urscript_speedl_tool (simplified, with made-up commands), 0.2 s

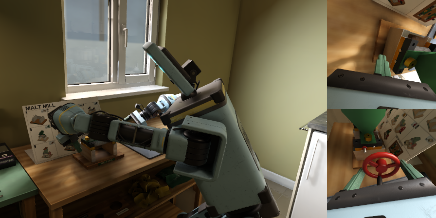R -190 507 1286, -76 54 -35, -58 -33 75, 99. L -379 537 1052, 30 91 29, 65 -42 64, 0. Base. Camera 627, 2 28 96, 100 -7 0

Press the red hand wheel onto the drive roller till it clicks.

right: speedl(in_tool([0.074, -0.093, 0.064, 0.15, 0.63, -0.23]), a=5)
right: rq_move(49)
left: speedl(in_tool([0.000, 0.000, 0.000, 0.00, 0.00, 0.00]), a=5)
left: rq_move(255)
set_base([0.000, 0.000, 0.00])
